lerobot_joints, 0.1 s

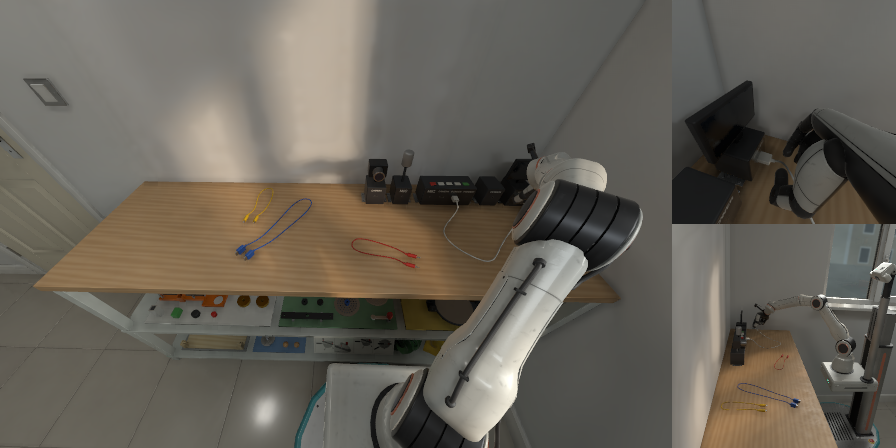R joints 38 36 75 -42 34 77, 700 -531 66, 47 -2 -88, -2 -100 1, 11, tips 24 43 155, 25 90 156, 9 61 105, -14 57 94, -30 55 85. Torso joints 365. Base. Camera 23 154 614, 71 2 -71, 3 -100 0
{"j1.pos": 37.8, "j2.pos": 35.8, "j3.pos": 75.3, "j4.pos": -41.5, "j5.pos": 33.9, "j6.pos": 77.2, "grip.pos": 8, "thumb_x.pos": 24.0, "thumb_y.pos": 43.1, "thumb_z.pos": 154.8, "index_x.pos": 24.9, "index_y.pos": 89.6, "index_z.pos": 156.4, "middle_x.pos": 9.1, "middle_y.pos": 61.4, "middle_z.pos": 105.5, "ring_x.pos": -13.7, "ring_y.pos": 57.3, "ring_z.pos": 94.1, "little_x.pos": -30.3, "little_y.pos": 55.4, "little_z.pos": 84.8, "t1.pos": 364.8, "forward.pos": 0.0, "left.pos": 0.0, "turn_left.pos": 0.0}

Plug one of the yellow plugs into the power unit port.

{"j1.pos": 37.7, "j2.pos": 35.6, "j3.pos": 75.5, "j4.pos": -42.0, "j5.pos": 33.9, "j6.pos": 77.8, "grip.pos": 8, "thumb_x.pos": 24.0, "thumb_y.pos": 43.1, "thumb_z.pos": 154.8, "index_x.pos": 24.9, "index_y.pos": 89.2, "index_z.pos": 156.3, "middle_x.pos": 9.1, "middle_y.pos": 61.5, "middle_z.pos": 105.8, "ring_x.pos": -13.8, "ring_y.pos": 57.3, "ring_z.pos": 94.2, "little_x.pos": -30.0, "little_y.pos": 55.4, "little_z.pos": 85.0, "t1.pos": 364.8, "forward.pos": 0.0, "left.pos": 36.1, "turn_left.pos": 0.0}
